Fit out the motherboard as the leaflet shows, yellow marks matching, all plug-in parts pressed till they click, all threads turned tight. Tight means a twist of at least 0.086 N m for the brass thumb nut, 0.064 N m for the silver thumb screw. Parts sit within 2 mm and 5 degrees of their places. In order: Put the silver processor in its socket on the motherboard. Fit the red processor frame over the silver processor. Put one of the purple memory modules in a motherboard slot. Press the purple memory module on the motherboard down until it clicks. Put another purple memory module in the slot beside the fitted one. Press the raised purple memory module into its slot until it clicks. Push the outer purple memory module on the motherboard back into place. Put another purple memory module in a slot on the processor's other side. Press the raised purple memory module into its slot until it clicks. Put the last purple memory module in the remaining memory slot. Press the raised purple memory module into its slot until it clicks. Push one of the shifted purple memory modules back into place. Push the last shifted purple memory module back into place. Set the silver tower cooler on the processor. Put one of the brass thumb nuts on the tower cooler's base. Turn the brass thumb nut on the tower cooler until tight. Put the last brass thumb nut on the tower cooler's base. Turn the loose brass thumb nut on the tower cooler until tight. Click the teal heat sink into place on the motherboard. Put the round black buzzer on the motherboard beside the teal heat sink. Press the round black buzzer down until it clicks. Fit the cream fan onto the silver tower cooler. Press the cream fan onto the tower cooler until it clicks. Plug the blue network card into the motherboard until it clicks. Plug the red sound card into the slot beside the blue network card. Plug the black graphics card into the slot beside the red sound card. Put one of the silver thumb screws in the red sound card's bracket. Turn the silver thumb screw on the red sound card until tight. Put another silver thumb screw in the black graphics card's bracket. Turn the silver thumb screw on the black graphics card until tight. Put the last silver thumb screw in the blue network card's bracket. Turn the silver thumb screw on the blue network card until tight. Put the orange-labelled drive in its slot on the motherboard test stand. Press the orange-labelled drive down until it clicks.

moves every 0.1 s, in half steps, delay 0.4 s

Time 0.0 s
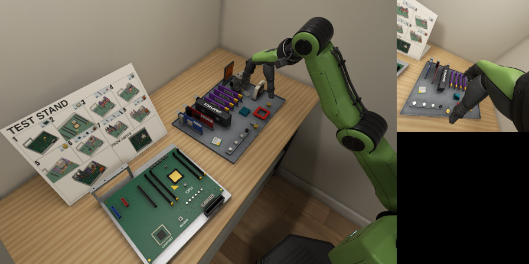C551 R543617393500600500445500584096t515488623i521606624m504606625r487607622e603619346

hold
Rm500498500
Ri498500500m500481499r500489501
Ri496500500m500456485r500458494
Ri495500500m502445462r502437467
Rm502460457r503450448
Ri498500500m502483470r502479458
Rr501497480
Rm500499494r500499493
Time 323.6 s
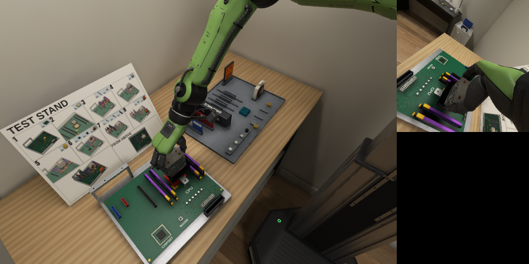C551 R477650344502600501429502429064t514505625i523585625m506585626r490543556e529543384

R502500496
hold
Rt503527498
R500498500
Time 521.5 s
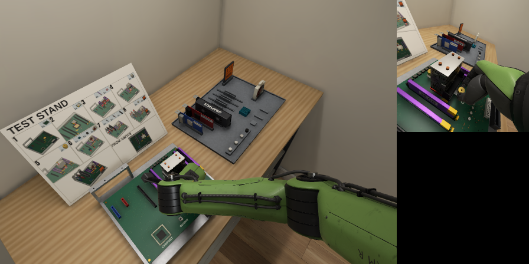C551 R486670335481597516560498580003t515534624i516560625m507544567r490541558e546596288

R500500498500520500500
R500500498500520500500t504519494m500501499r500501499
R500500498502518500500
R500500498502518500500t506519494
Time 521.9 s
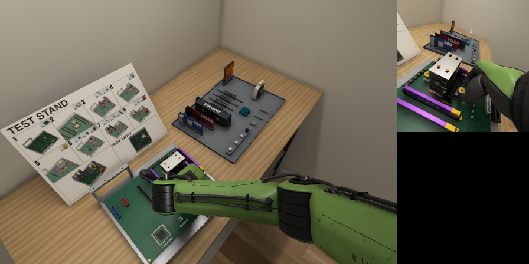C551 R486670335482597519570498572003t514534624i516560625m507544564r490542556e543597287

R500500498502520500500
R500500498502520500500
R500500498502518500500
Rt507517494i503484494
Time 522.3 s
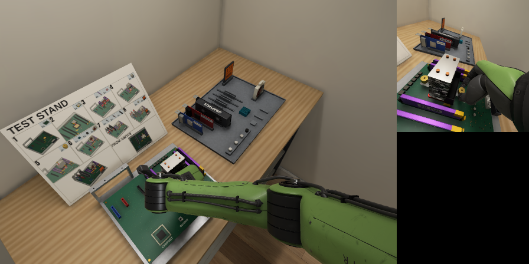C551 R486670335485596522579498561004t512534624i516560625m507545563r490543555e538597286

Rt506518493i503482493
Rt507518493
hold
hold
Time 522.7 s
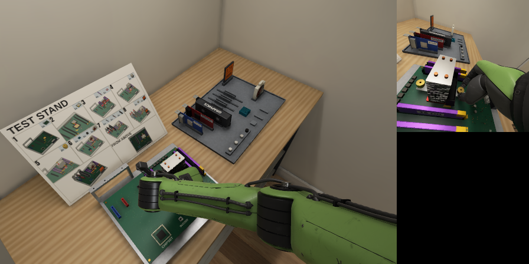C551 R486670335488596525586498550003t513535624i516560625m507545563r490543555e533597284

Rt505513496i502487496
Rt501504499i500496499
Rt500499500i500501500
Rt500498500i500502500
Rt501497500i500503500
Rt501497500i500504500
Rt501497500i500503500
Rm500500502r500499502
Rt501498500m500498506r500499505
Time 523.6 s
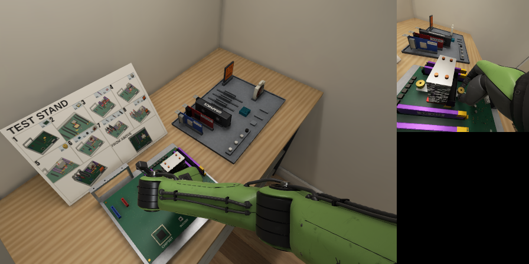C551 R486670335488596525586498550007t513532624i515563626m507545563r490543555e533597284

Rm500498507r500499506
Rm499500505r500499505
Rm499501504r500499505
Rm500500502r500499504
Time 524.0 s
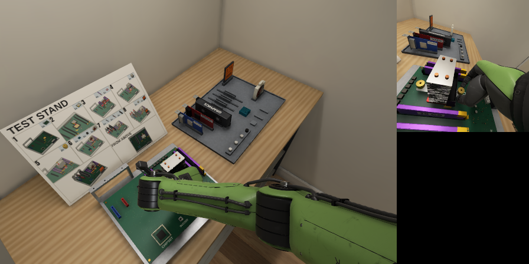C551 R486670335488596525587498550012t514529624i515566626m507545563r490543556e533597284

R498500500500498500500m500500502
R498500502496486496500m500500502
R498498504492478492500m500500502r500500501
R500498504494484494500m500500502
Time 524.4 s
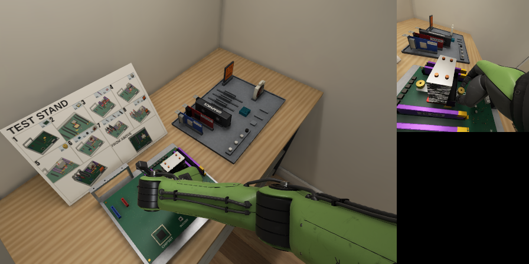C551 R486670335488596525587498550012t514528624i516566626m506544571r490541564e533597284

R500500500498494498500
hold
hold
Rt501503501i500495500
